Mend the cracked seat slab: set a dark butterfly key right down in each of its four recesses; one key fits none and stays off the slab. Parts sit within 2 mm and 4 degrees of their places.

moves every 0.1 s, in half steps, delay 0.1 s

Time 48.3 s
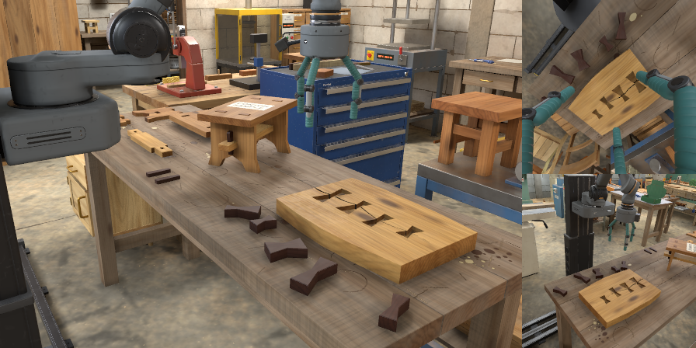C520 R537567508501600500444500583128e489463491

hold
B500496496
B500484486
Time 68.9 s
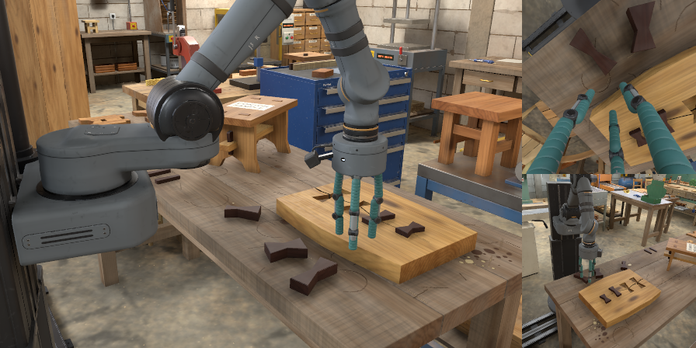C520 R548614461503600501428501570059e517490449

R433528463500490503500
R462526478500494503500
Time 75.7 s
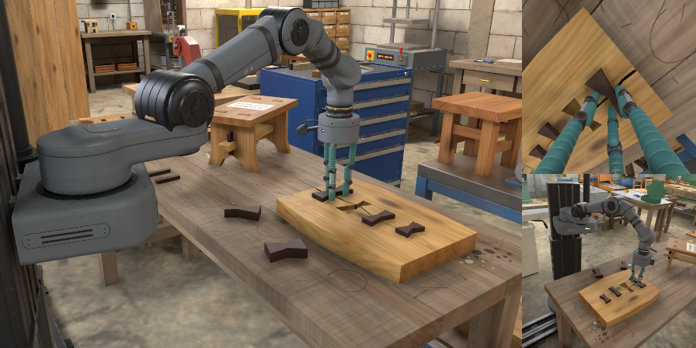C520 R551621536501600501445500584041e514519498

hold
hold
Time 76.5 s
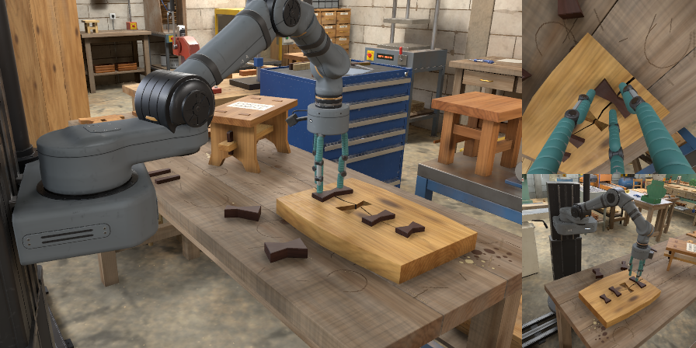C520 R542614535502600501455500589056e510510496

R379500480498540501500
R379500480498542501500
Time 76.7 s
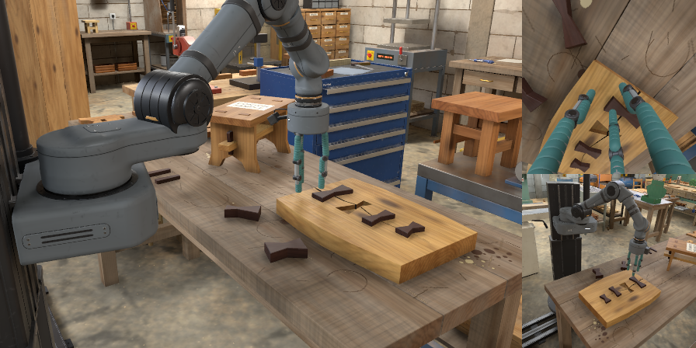C520 R529614533502600501468500595056e503503496

R377500479498544501500
R380502479497542502500
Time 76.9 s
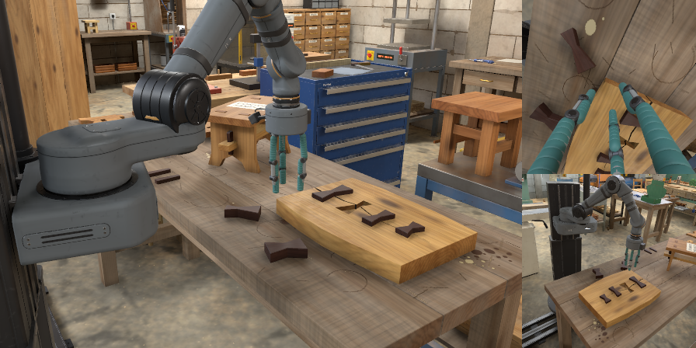C520 R516613531502600501484499599056e496497496

R384512481498540504500
R398524483498536501500
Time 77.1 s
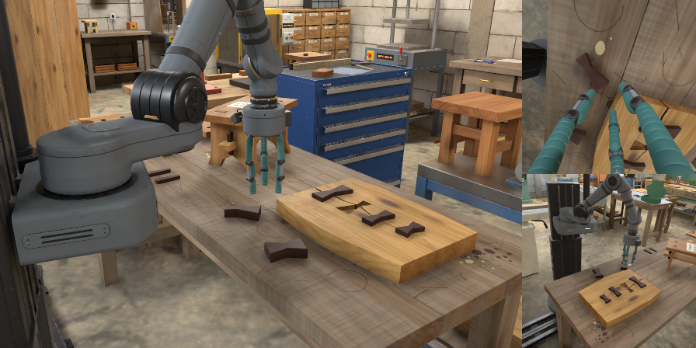C520 R503614529502600501499499600056e488493497

R426528487498526501500
R457526492498514501500
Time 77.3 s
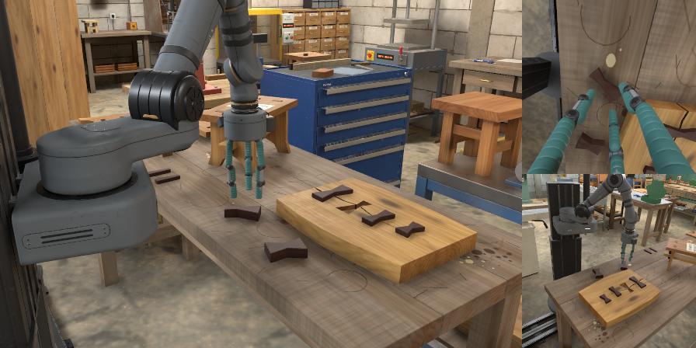C520 R493617527502600500512500599056e482491499

R484518495500506503500
hold
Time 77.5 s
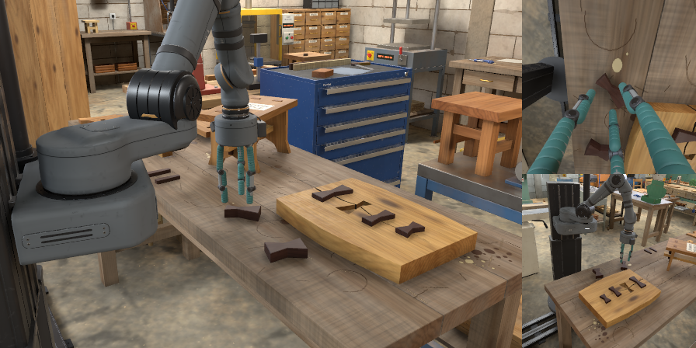C520 R489619526502600500516500599056e479492501

hold
hold
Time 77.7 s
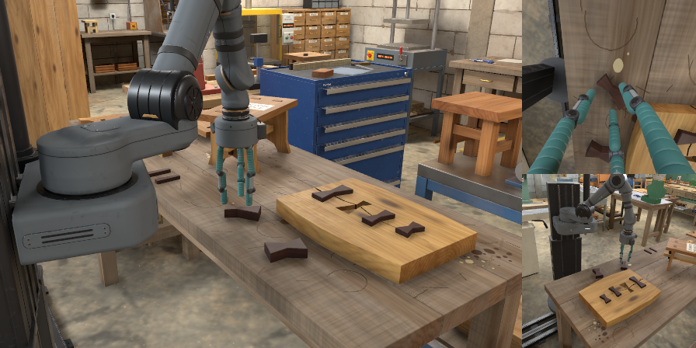C520 R489620526501600500516500599056e480493502

hold
hold
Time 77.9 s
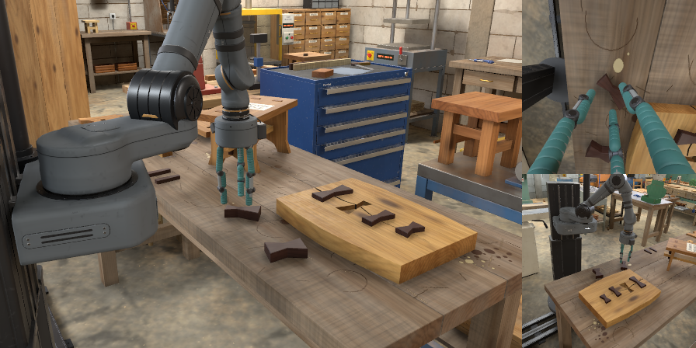C520 R489620526501600500516500599056e480493502

hold
R497520500
R496540501500500500492
